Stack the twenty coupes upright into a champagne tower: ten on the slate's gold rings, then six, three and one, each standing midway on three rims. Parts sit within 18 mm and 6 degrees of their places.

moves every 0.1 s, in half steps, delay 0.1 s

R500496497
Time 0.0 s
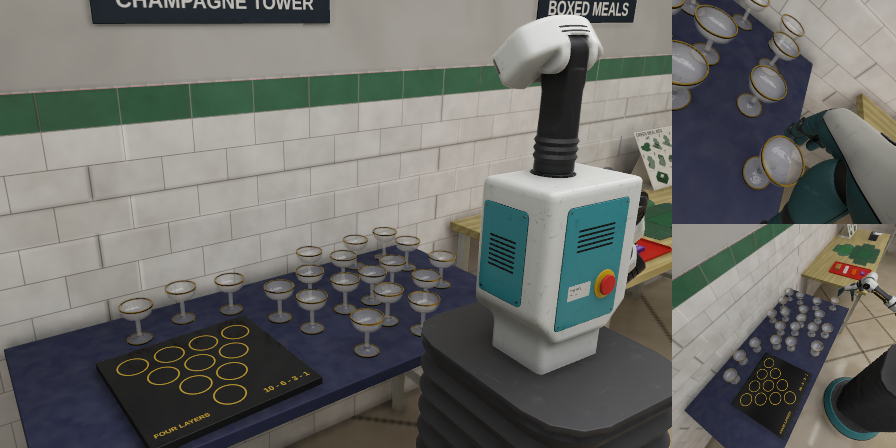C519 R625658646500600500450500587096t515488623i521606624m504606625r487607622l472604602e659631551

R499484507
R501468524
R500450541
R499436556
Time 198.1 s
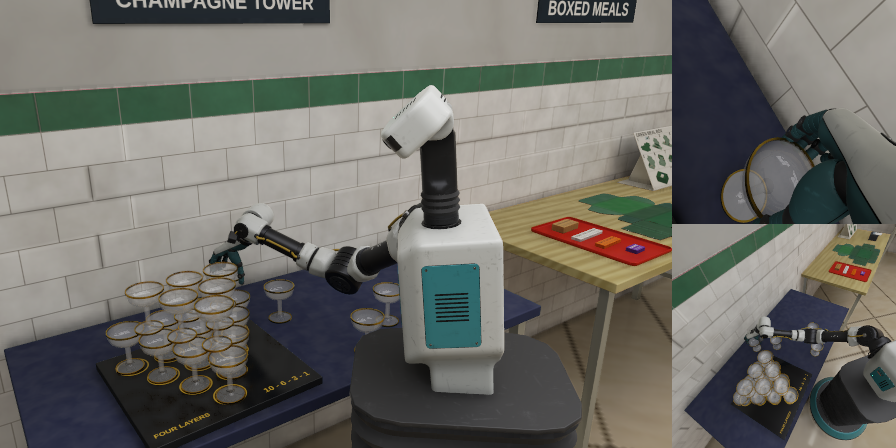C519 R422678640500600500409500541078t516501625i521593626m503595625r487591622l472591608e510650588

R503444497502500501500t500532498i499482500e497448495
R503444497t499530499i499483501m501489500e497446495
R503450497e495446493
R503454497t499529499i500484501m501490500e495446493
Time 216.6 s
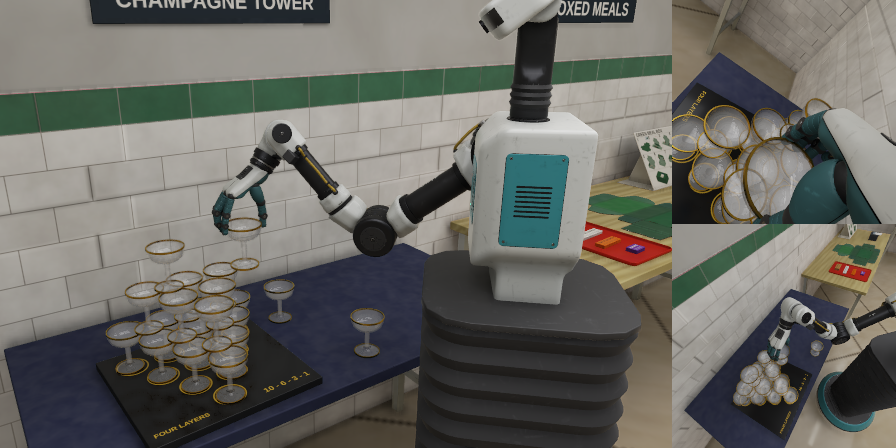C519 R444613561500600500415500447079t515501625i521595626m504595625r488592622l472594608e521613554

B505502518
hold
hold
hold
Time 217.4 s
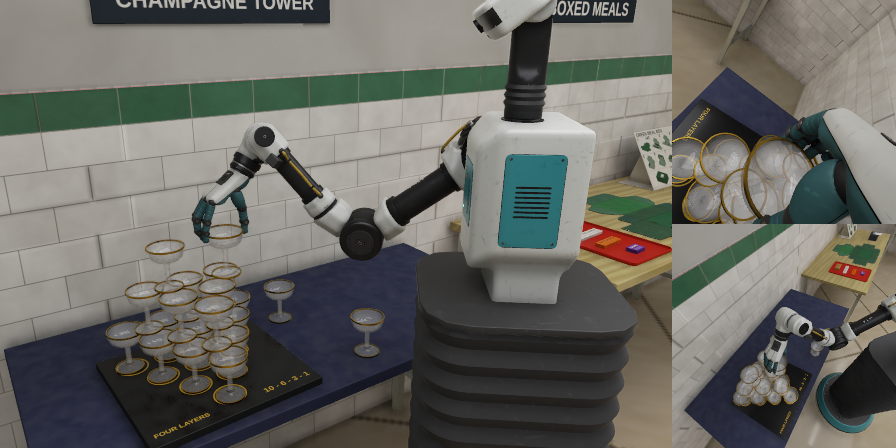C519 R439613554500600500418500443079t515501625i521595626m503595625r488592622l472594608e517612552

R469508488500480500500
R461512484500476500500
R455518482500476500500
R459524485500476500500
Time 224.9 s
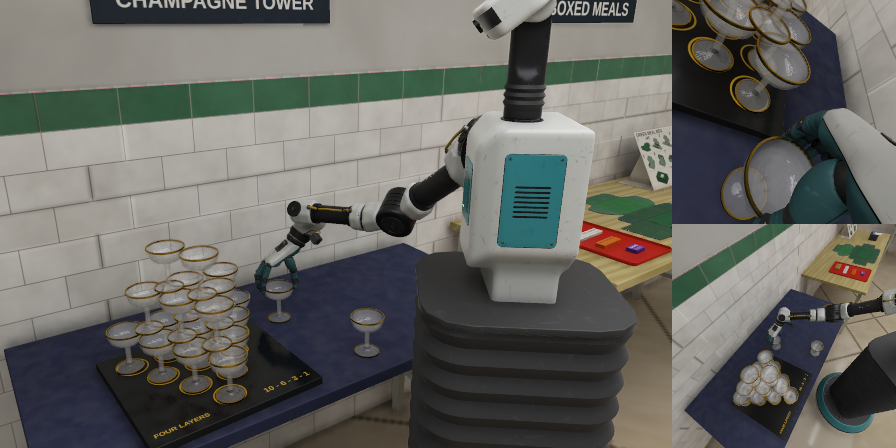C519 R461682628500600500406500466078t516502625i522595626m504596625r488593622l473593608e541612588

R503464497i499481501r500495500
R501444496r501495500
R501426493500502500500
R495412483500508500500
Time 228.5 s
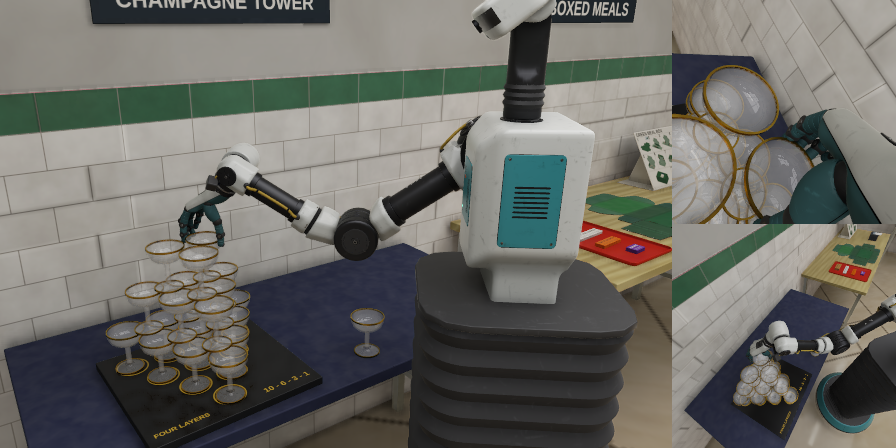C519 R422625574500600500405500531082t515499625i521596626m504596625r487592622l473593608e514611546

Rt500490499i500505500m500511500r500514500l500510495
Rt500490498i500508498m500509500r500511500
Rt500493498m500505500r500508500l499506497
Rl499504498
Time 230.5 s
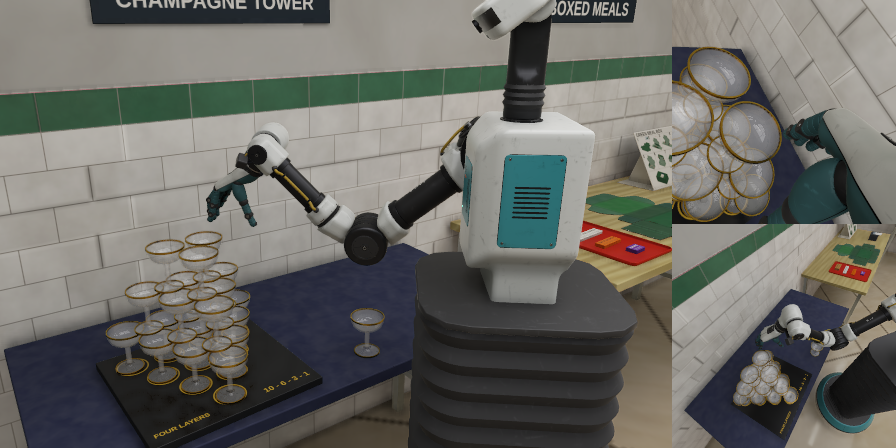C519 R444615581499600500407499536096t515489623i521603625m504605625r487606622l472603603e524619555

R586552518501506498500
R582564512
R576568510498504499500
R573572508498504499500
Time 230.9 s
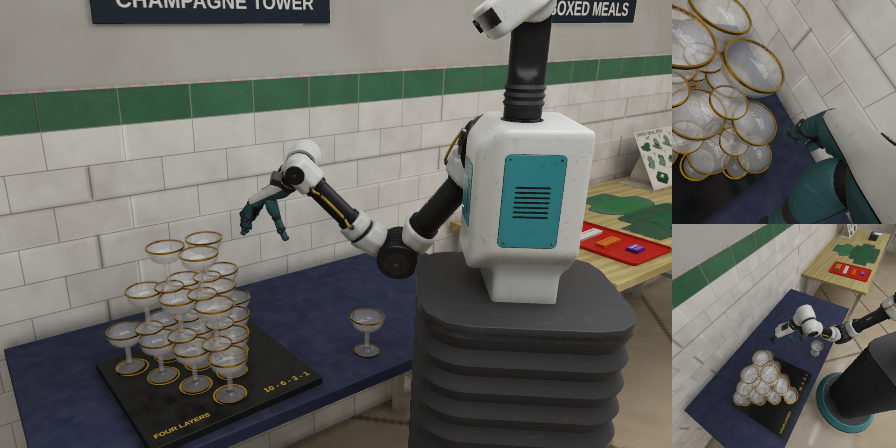C519 R462628585500600500408500540096t515489623i521603625m504605625r487606622l472603603e545630563

R571574508500504500500
R571576508500504500500
R569576507500504500500
R566576504500504500500
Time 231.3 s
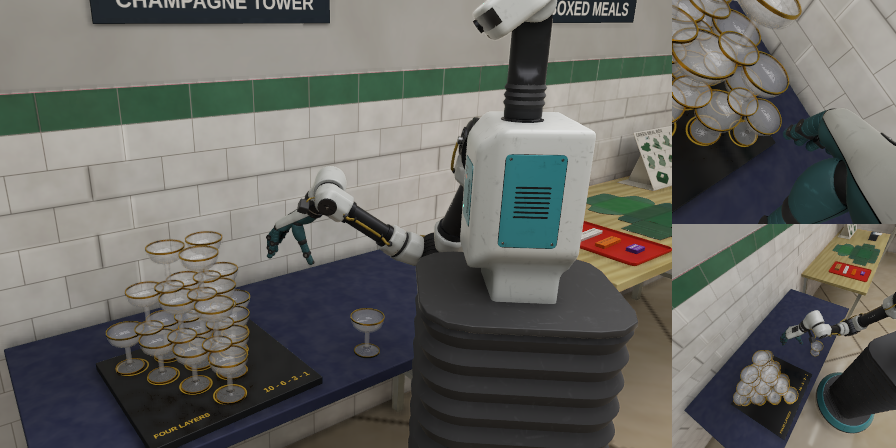C519 R477645587500600500409500542096t515489623i521603625m504605625r487606622l472603603e569635570

R563576505500504500500
R557568505500504500500
R546556504
R527530501
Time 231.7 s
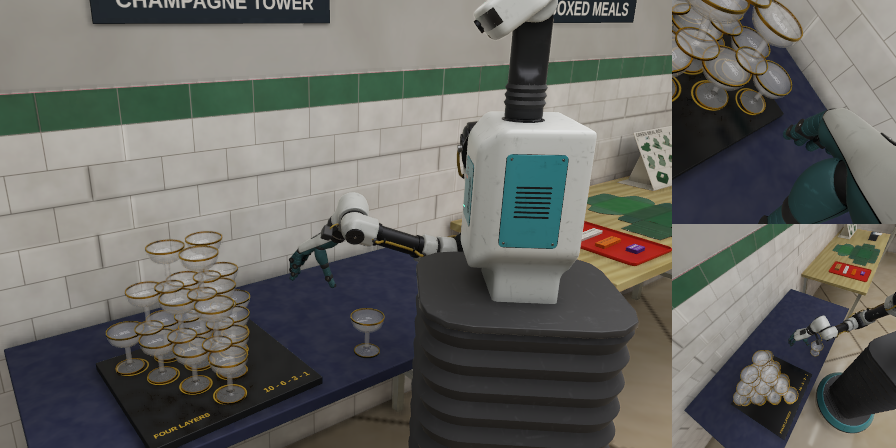C519 R489660588499600500410499545096t515489623i521603625m504605625r487606622l472603603e589633573

R508508499
hold
hold
hold
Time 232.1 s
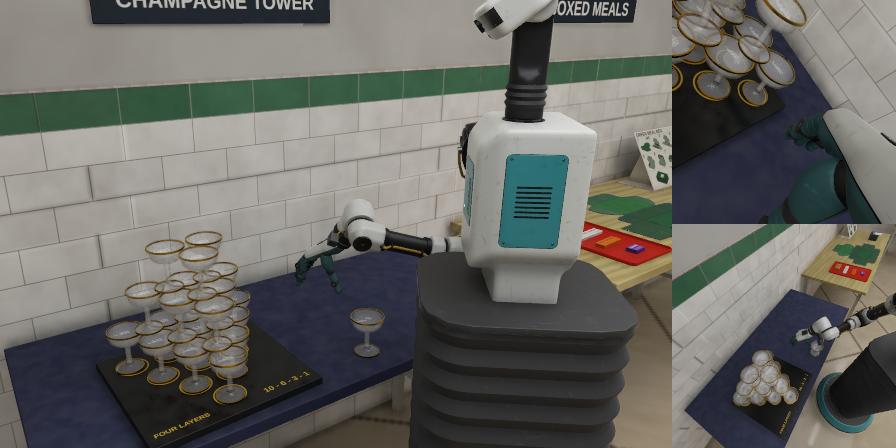C519 R490662588499600500410499545096t515489623i521603625m504605625r487606622l472603603e590633574

hold
R496500499
hold
R497498497
hold
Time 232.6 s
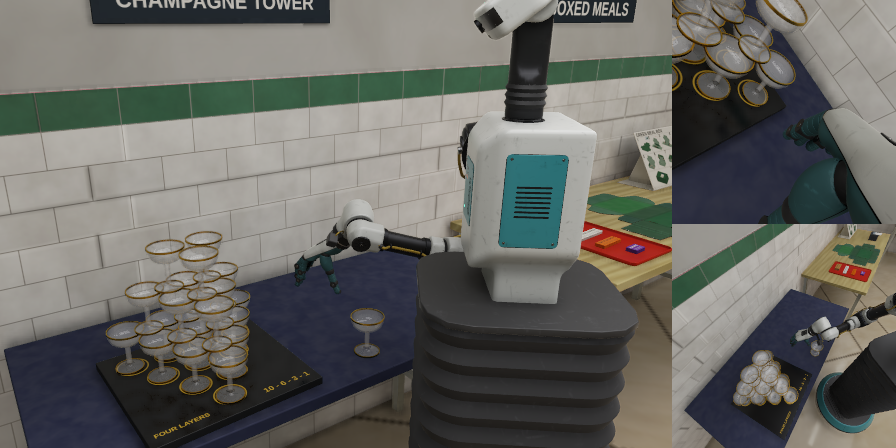C519 R490662588500600500410500545096t515489623i521603625m504605625r487606622l472603603e590633573

hold
B500501499
B502506491
B506515476
B510526458
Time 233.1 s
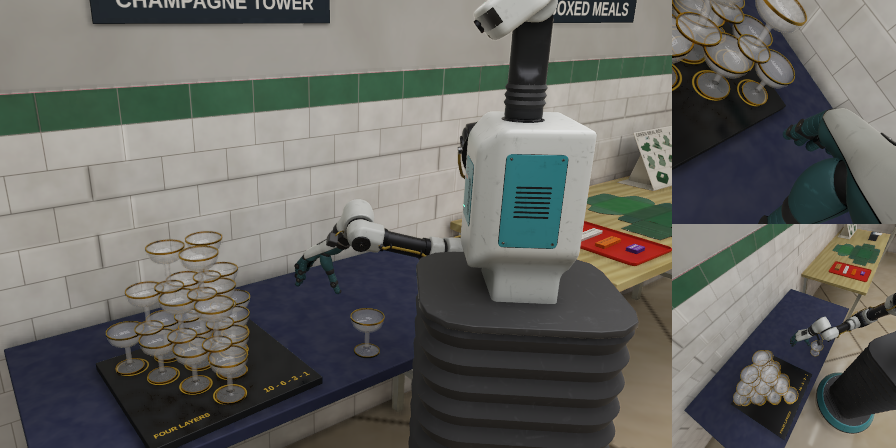C519 R491662589499600500411500546096t515489623i521603625m504605625r487606622l472603603e591633570

B514535445
B516540437
B518542433
B517540436
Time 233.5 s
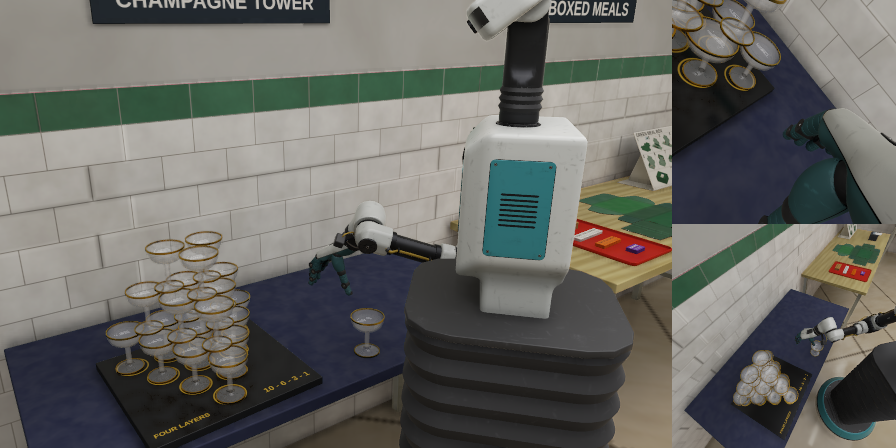C519 R501661586499600500420499560096t515489623i521603625m504605625r487606622l472603603e596634550

B515535443
B511526456
B507517472
B502507489
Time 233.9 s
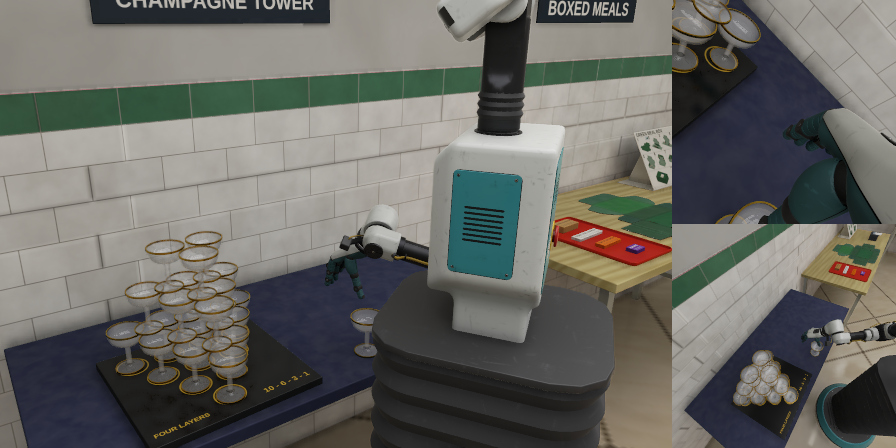C519 R509662584500600500431499572096t515489623i521603625m504605625r487606622l472603603e599633537

hold
hold
hold
hold
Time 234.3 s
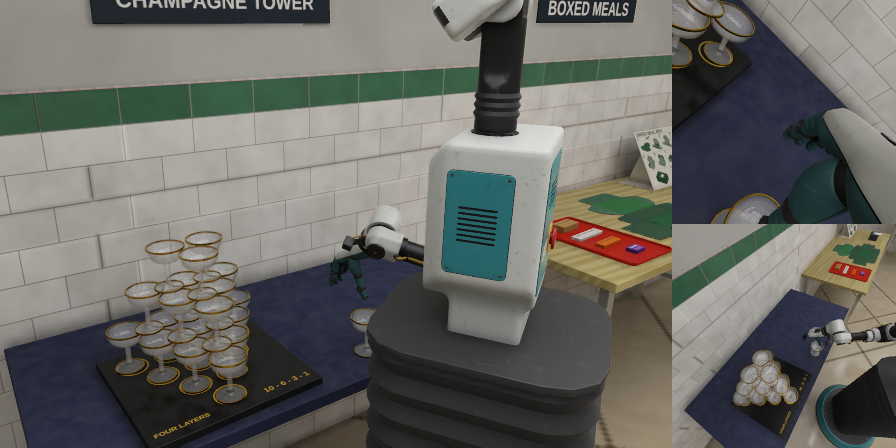C519 R510662585499600500431500573096t515489623i521603625m504605625r487606622l472603603e599633537

hold
hold
hold
hold
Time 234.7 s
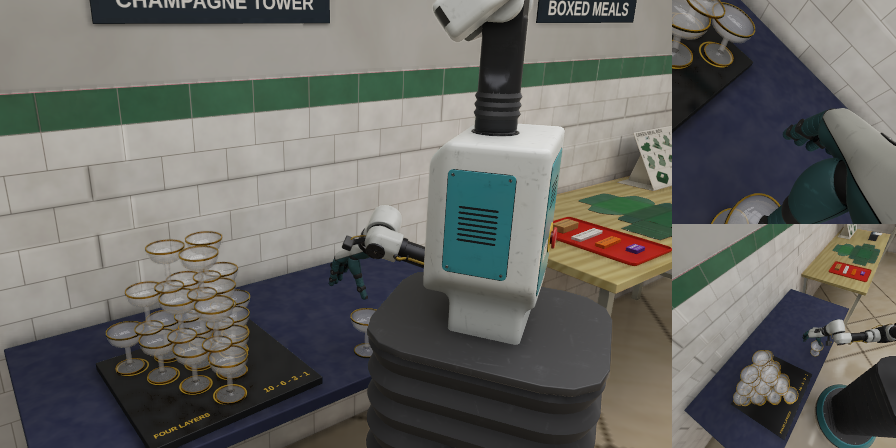C519 R509662584500600500431499573096t515489623i521603625m504605625r487606622l472603603e598633536

R503500500
R517514495500502500500
R533528494500506500500
R541534494500506500500
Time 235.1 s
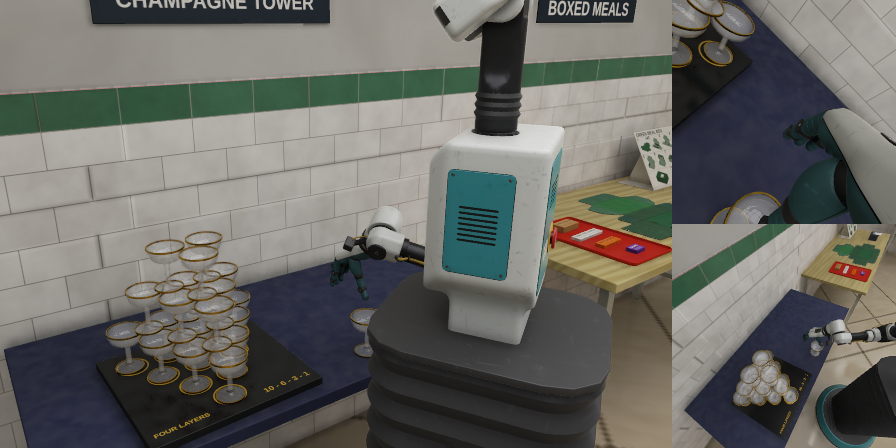C519 R512664584500600500432500573096t515489623i521603625m504605625r487606622l472603603e603632535

R535532495500504500500
R518520497
R504506498500502500500
hold
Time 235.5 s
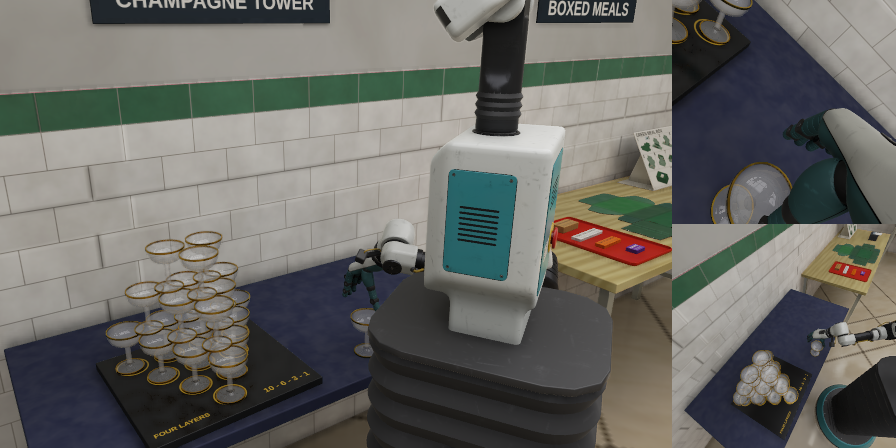C519 R518670583499600500434499575096t515489623i521603625m504605625r487606622l472603603e609630535

hold
R507514498501502498500
R517530498
R515542497498502499500
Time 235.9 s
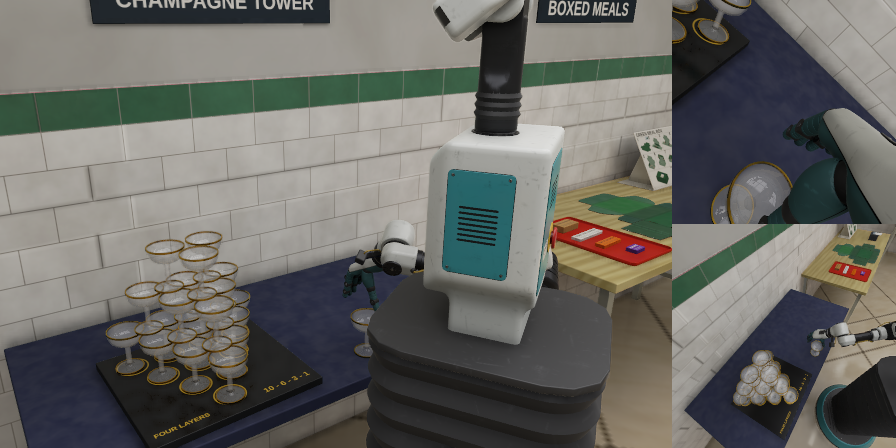C519 R519672583500600500435500576096t515489623i521603625m504605625r487606622l472603603e610630533

R507546498500502500500
R501538496
R498522496t500508501i500496500m500494500r500495500l500497502
R498510499t500512501i500490500m500488500r500489500l501492504
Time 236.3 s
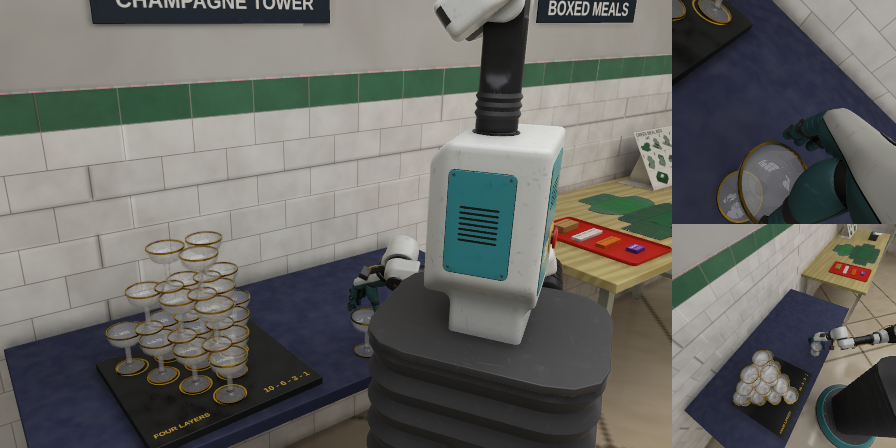C519 R521681583500600500436500577096t515489623i521603625m504605625r487605622l472603603e609632528

R500506500m500488500r500489500
Rt500499501i500494499m500495500r500496500l500496502
R498500499t500504503i500503500m500499500r500498500l500498501
Rt500519504i499496502m501495500
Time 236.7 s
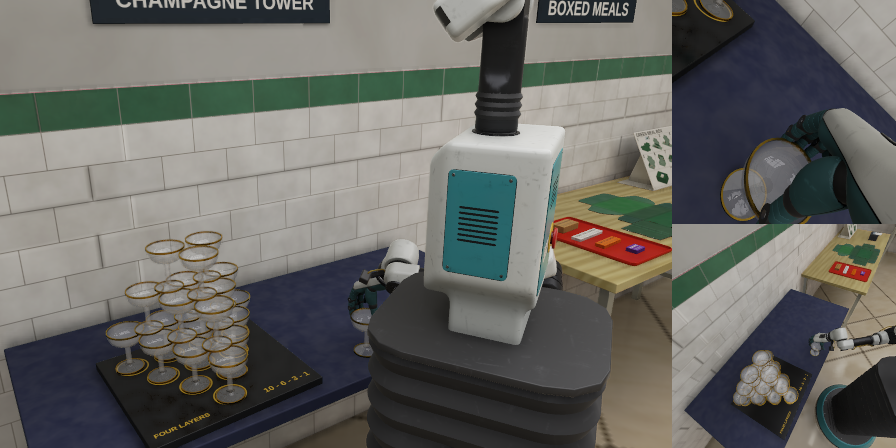C519 R521682583500600500436500577086t516494624i521594625m503596625r488595622l472596606e609632528

Rt500535502i499487503m501492500
Rt500536500i499482502m501488500
Ri499481501m500486499r500498500l500499500
R498496499t501532499i499480501m500485499r500495500
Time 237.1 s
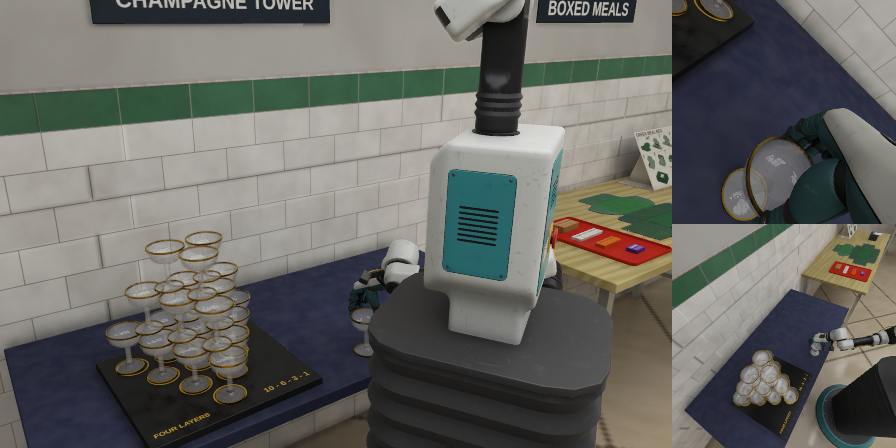C519 R521682583500600500436500577080t515502626i521596627m504597625r488595622l472595607e609632528

R498482499
R496464499r500495500
R493444497
R485428496
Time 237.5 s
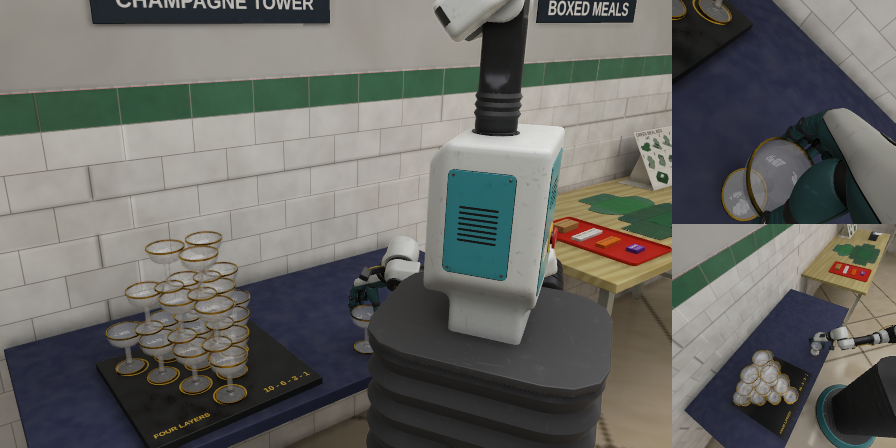C519 R521678583500600500436500577079t515502626i521595626m503597625r487593622l472594607e610631531

R468414492498498499500
R449408487498496499500t500532499i499482501m501486500r501495500
R434410483500494500500
R427414479500494500500
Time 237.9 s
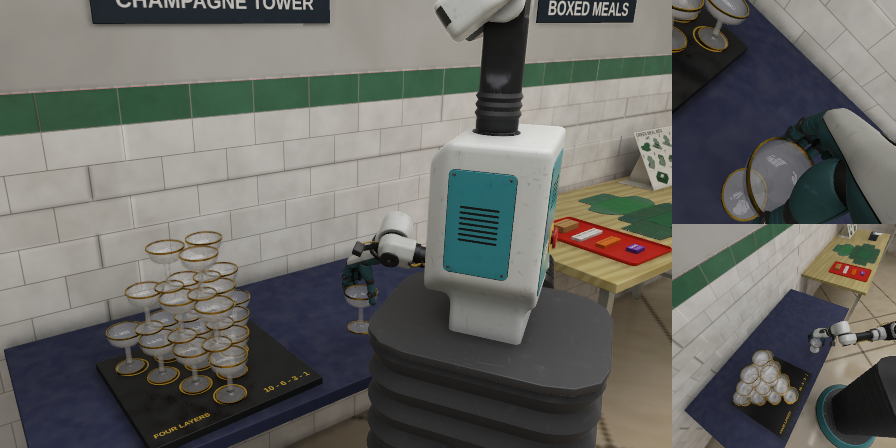C519 R514660581500600500435500576079t515501626i521594627m503596625r487593622l472594607e599634534

R425418478500494500500
R425420478500494500500r500497500
R422420479501494498500
R424422480501494498500
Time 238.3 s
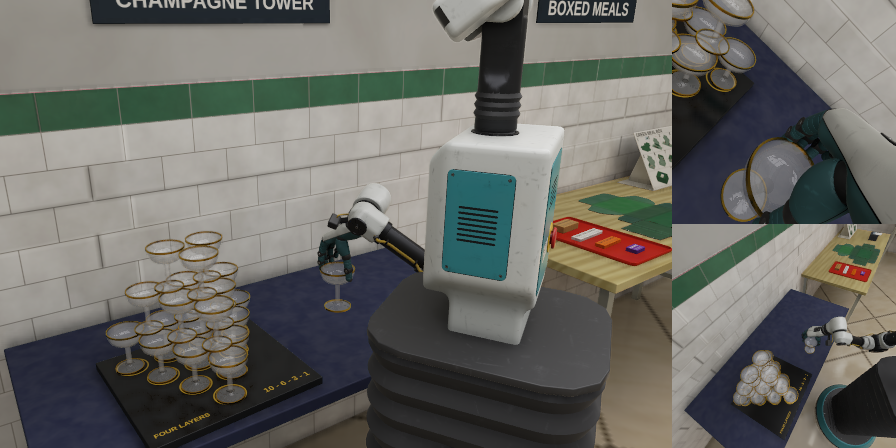C519 R498643577500600500431500573079t515501626i521594627m503596625r487593621l472594607e568639528

R424420480500494500500
R425420478500494500500
R425420478500494500500
R425420478
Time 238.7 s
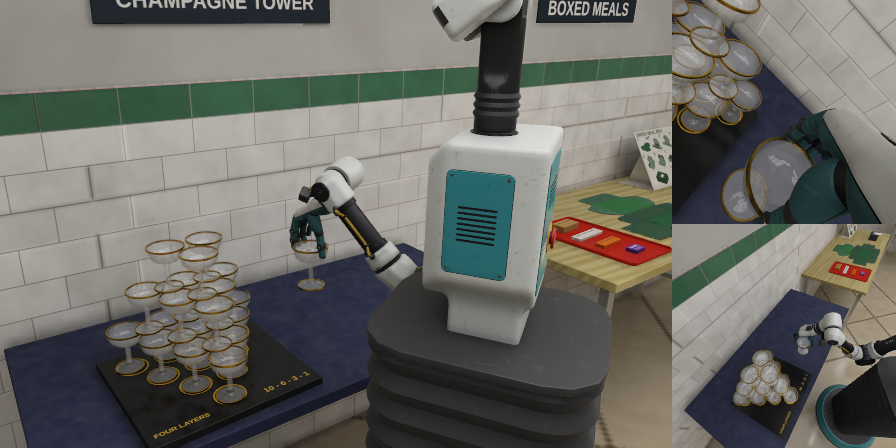C519 R481626573500600500428500569079t515501626i521594627m503596625r487593621l472594607e539632522

R425422478500496500500
R425422478502494501500t499532499r500496501
R425422478502494501500
R424422477502494501500
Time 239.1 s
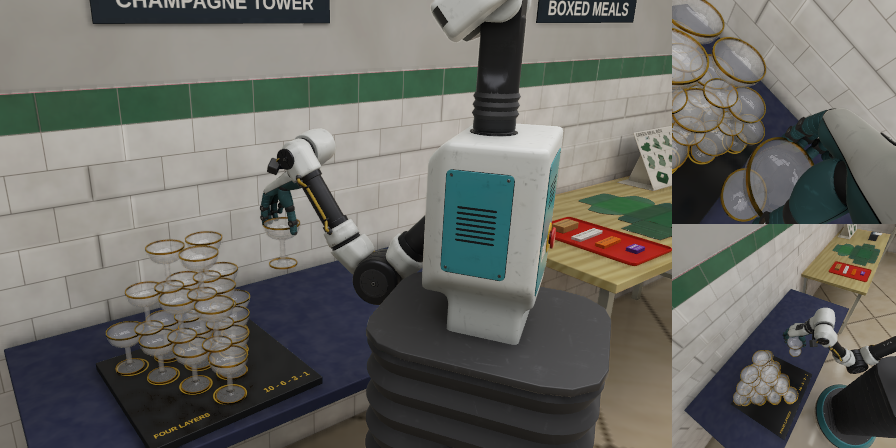C519 R465610569500600500425500567079t515501626i521594627m503596625r487593622l472594607e519619519

R421428477500494500500
R415434478500494500500
R408446480500494503500
R403458481500494503500
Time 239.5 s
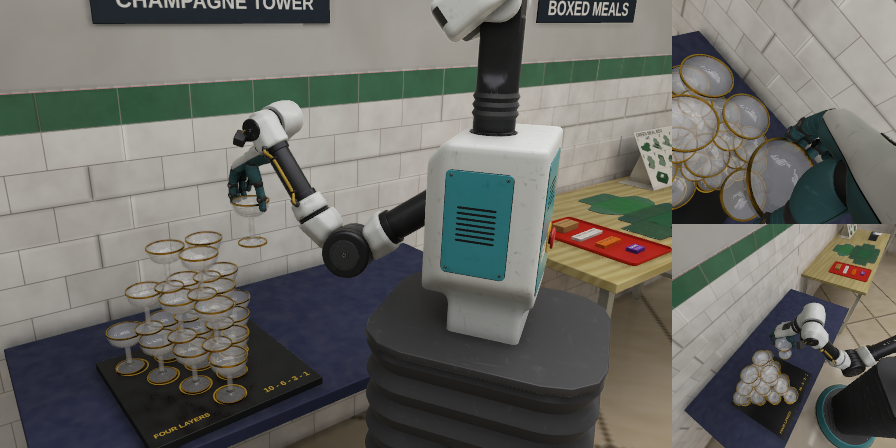C519 R447596565501600500423501563079t515501626i521594627m503596625r487593622l472594607e506603517

R409474483
R419486486502496501500
R435494489
R449498490500498503500
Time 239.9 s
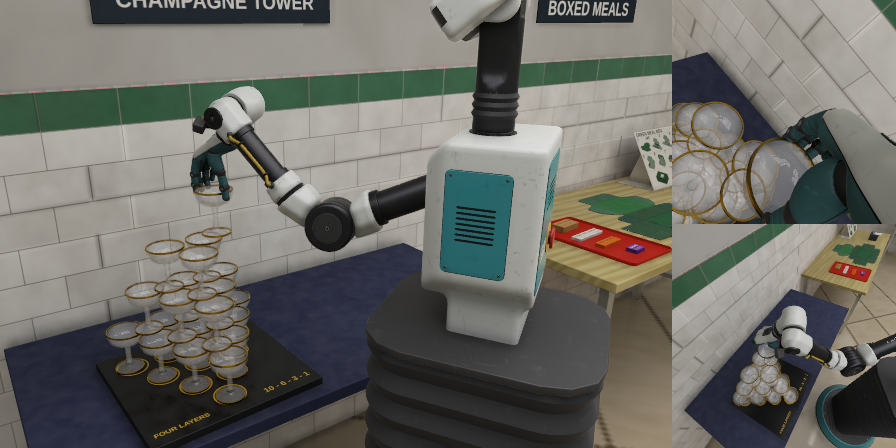C519 R428591563501600500420501561079t515501626i521594627m503596625r487593622l472594607e500591517

R472500493t500531500r501496500
hold
hold
hold
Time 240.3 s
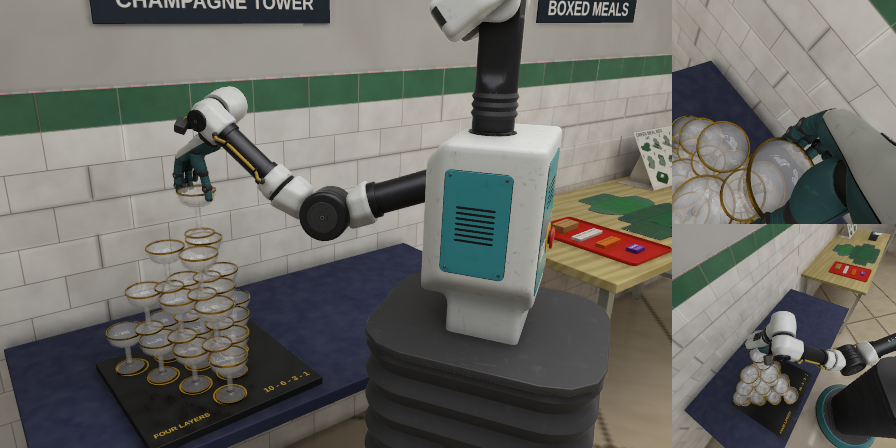C519 R422592562500600500420500560079t515501626i521594627m503596625r487592622l472594607e499589517

hold
hold
R504496495
hold
hold
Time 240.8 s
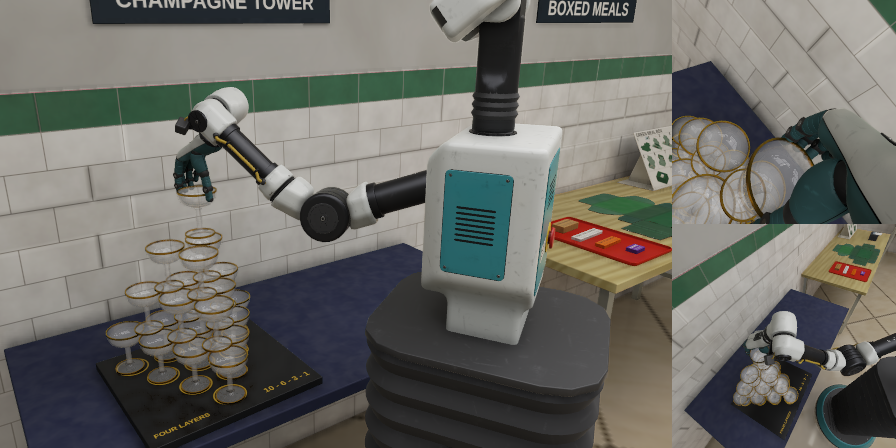C519 R423592562500600500420500560079t515501626i521594627m503596625r487592622l472594607e499590517

hold
R484502495500498500500
R466508491
R466520491501498498500
